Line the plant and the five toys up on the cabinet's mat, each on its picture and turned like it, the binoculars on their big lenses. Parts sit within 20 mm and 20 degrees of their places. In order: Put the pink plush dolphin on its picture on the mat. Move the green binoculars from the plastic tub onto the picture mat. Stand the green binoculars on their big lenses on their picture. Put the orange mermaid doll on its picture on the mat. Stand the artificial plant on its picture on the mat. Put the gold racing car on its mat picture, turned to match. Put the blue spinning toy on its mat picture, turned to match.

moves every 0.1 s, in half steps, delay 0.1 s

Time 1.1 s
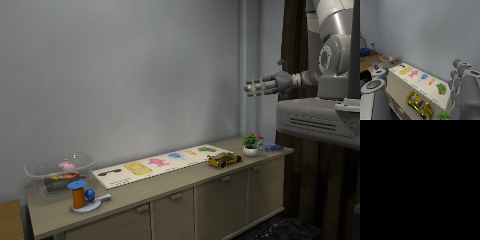C510 R578517535406514530531504595152t500408676i530590678m500590678r470590678e620418477

hold
B500500503
B501500511
B502500523
R497500500 B502500534
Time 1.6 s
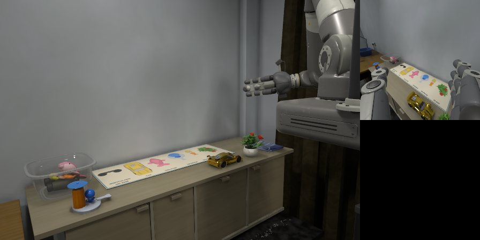C510 R575517534405514528529504596152t500408676i530590678m500590678r470590678e619418477

B502500543
B503500552
R498500499 B504500560
B505500567
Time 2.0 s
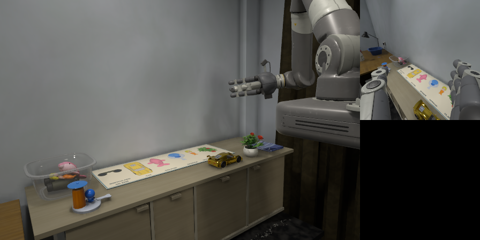C510 R556516528402514514515504599152t500408676i530590678m500590678r470590678e608418478

B505500572
B505500575
B505500576
B505500577
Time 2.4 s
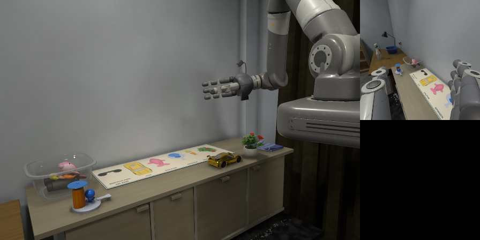C510 R528517513401514492492504600152t500408676i530590678m500590678r470590678e591418476

B505500576
B504500573
B504500568
B504500561
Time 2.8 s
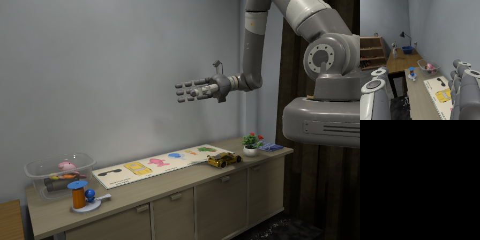C510 R504517492406514469470504595152t500408676i530590678m500590678r470590678e573418470

B504500554
B503500545
B503500536
B502500525
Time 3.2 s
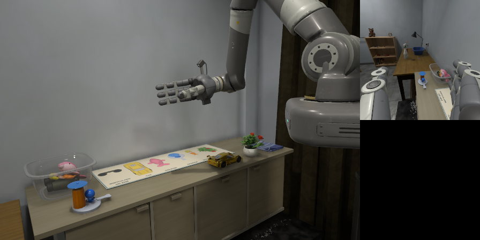C510 R491517474412514455455504589152t500408676i530590678m500590678r470590678e562418463

R500500503 B501500514
R502500504 B503500504
B513500500
B528500499
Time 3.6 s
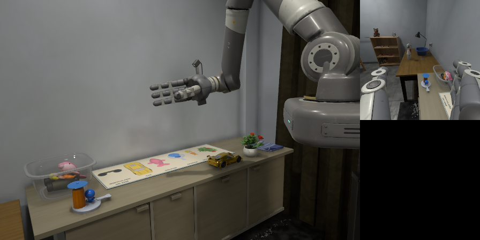C510 R488516470414514452452504588152t500408676i530590678m500590678r470590678e558418461

B542500500
B549500501
B549500501
B542500501
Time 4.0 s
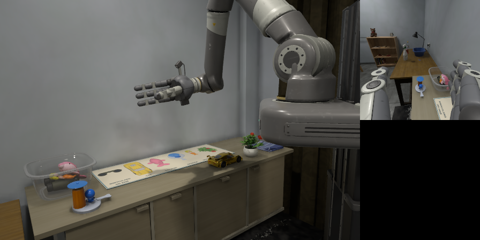C510 R469517476413514452452504588152t500408676i530590678m500590678r470590678e542418466

B530500501
R504498498 B515500500
hold
hold
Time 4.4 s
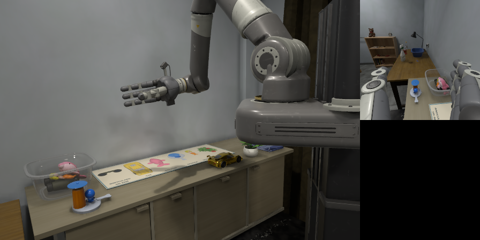C510 R458517479414514451452505587152t500408676i530590678m500590678r470590678e529418470

hold
hold
hold
hold
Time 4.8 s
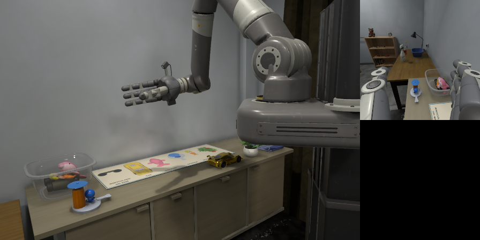C510 R459517479414514452452504588152t500408676i530590678m500590678r470590678e529418470

hold
hold
R479514503t500506500i500494500m500494500r500494500
R458530506t500512500i500488500m500488500r500488500
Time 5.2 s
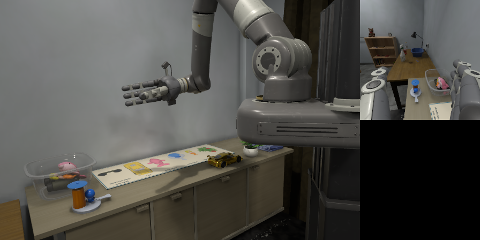C510 R459517480413514452452504588152t500408676i530590678m500590678r470590678e529418470

R438544511504498498500i500489500m500489500r500489500
R426552513508494494500t500509499i500490499m500490499r500490499
R417556514513492490500t500507499i500490499m500490499r500490499
R413558515520490488500t500507500i500489500m500489500r500489500
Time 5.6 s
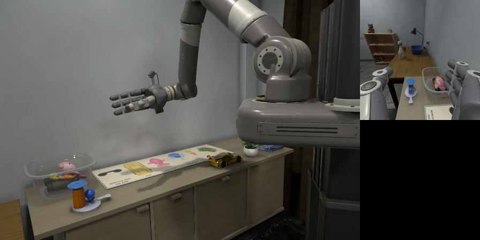C510 R444527482416518449449502586131t500421676i530575678m500575678r470575678e520426474

R412558514524488487500t500507500i500488500m500488500r500488500
R412558514526486485500t500507500i500488500m500488500r500488500
R410556513529486485500t500508500i500488500m500488500r500488500
R407556513530486486500t500508499i500488500m500488500r500488500e438546468
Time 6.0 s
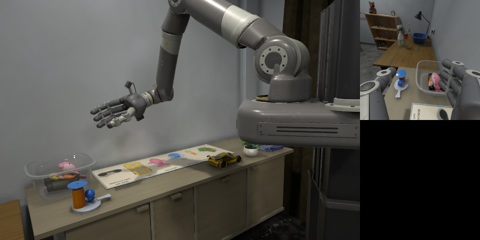C510 R425541485425535444439493579108t500429676i530560678m500560678r470560678e507436472

R407554510530486486500t500509499i500488500m500488500r500488500e438550468
R407554507529486488500t500510500i500489500m500489500r500489500e442556472
R408552509526488491500t500511500i500495500m500495500r500495500e449560477
R410552507524490494500t500511500i500496500m500496500r500496500e453568481
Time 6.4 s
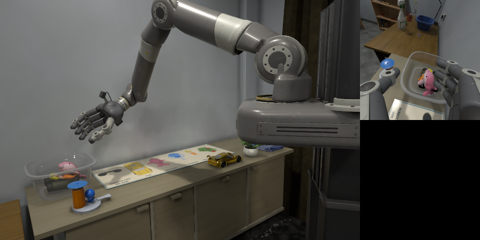C510 R405553487436553445428484568085t500439676i530547678m500547678r470547678e494448467

R415552507520494496500t500511500
R426550503513498498500t500505500i500499500m500499500r500499500
R449542504507500501500t500505500i500496500m500496500r500496500
R471534504i500499500m500499500r500499500
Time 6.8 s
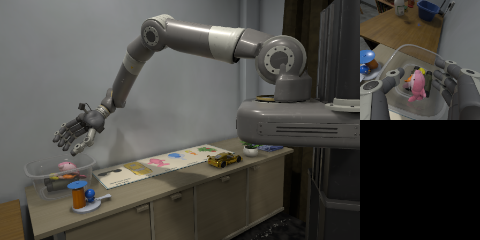C510 R387565488441561448424480562073t500449676i530545678m500545678r470545678e485465465

R487520502t500504500i500498500m500498500r500498500
R496506502t500511498i500495499m500495499r500495499
Rt500502500i500499500m500499500r500499500
Ri500502500m500502500r500502500
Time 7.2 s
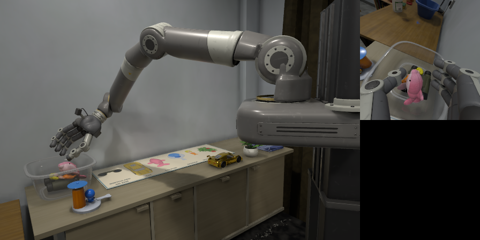C510 R385569489440561448424478562062t500455675i530541678m500541678r470541678e483471466

R500502500t500498501
R501520498
R503540500500500497500
R502552501
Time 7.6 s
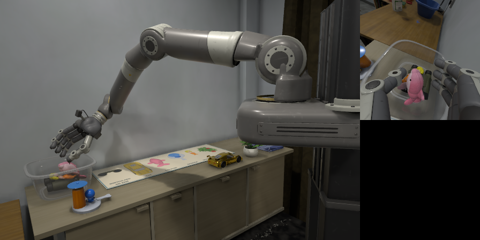C510 R385572489440562449424479562066t500454676i530544678m500544678r470544678e483472466

R500554500
R500544500
R500530500
R502516501
